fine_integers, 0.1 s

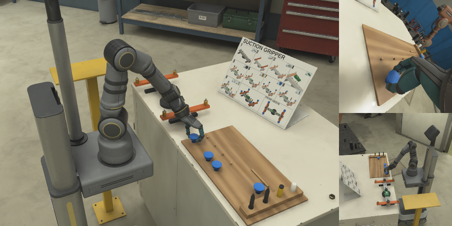R 385 -34 939, 0 0 -100, 59 -81 0, 26, tips 13 20 104, 20 58 105, 5 59 105. Base. Camera -215 -1050 1885, 35 74 -57, 90 -43 1
38536,-3402,93874,-29857,-9665,38,2595,1264,2001,10417,2002,5847,10505,528,5865,10469,0,0,0

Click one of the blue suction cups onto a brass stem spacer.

38994,-1819,98157,-29461,-10832,36,1110,1358,3289,10094,1912,5171,10342,511,5214,10280,-4,4,1
